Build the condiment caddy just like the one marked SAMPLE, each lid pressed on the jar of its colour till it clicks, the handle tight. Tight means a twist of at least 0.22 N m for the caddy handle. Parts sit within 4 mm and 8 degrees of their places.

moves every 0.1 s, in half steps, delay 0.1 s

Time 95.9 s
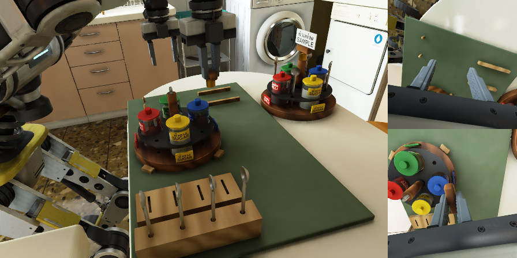C532 R503553391501600500592499539015e458501334 L471564455500600500595500531059e426506511

R410486480501462502500
R428504485501470502500
R460508492499482503500
R487504498
hold
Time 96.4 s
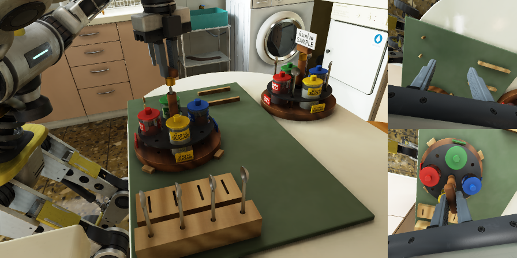C532 R482550386500600500576500565015e452498320 L470564455500600500595500531059e426506511

hold
R501510497502500499500
R501518497502498499500e498502494
R501522497
R500520500
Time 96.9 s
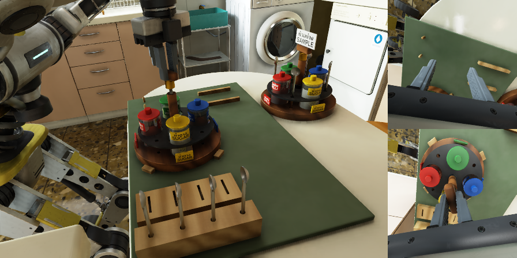C532 R482552385500600500576500565015e452498320 L470564455500600500595500531059e426506511

R499514498
hold
hold
R500508500500546500500
R499508498500590500500
